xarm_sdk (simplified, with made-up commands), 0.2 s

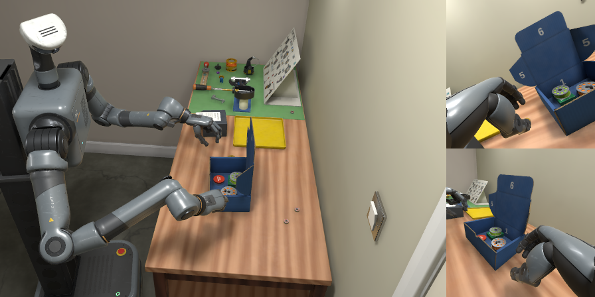R 548 -253 915, 2 49 -87, 95 26 17, 31, tips 17 23 123, 26 71 125, 6 70 125, -13 40 66. L 590 110 913, 38 -24 -89, -91 8 -41, 31, tips 17 -23 124, 26 -71 125, 6 -70 124, -13 -40 67. Base. Camera 437 -1217 1893, 12 79 -61, 99 -13 3
right.set_servo_cartesian([548.0, -253.3, 914.6, 168.8, -27.7, 110.4])
right.set_gripper_position(274)
right.move_thumb(17.0, 23.0, 123.5)
right.move_index(25.7, 70.8, 125.0)
right.move_middle(5.6, 70.2, 124.7)
right.move_ring(-13.1, 39.9, 66.3)
left.set_servo_cartesian([590.1, 109.8, 913.4, -155.3, -11.0, -100.1])
left.set_gripper_position(275)
left.move_thumb(17.2, -23.1, 123.7)
left.move_index(25.7, -70.8, 124.9)
left.move_middle(5.6, -70.5, 124.1)
left.move_ring(-13.1, -40.3, 66.5)
base.move(0.0, 0.0, 0.0)

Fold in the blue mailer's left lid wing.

right.set_servo_cartesian([550.2, -227.4, 914.0, 167.6, -23.2, 107.1])
right.set_gripper_position(280)
right.move_thumb(17.1, 22.4, 123.9)
right.move_index(26.2, 71.3, 125.0)
right.move_middle(5.6, 70.4, 124.7)
right.move_ring(-13.3, 40.1, 65.7)
left.set_servo_cartesian([598.1, 115.0, 919.0, -158.5, -12.7, -101.7])
left.set_gripper_position(336)
left.move_thumb(17.2, -17.6, 123.7)
left.move_index(26.2, -75.8, 124.9)
left.move_middle(5.6, -76.0, 125.1)
left.move_ring(-13.2, -40.3, 66.6)
base.move(0.2, 0.0, 0.0)
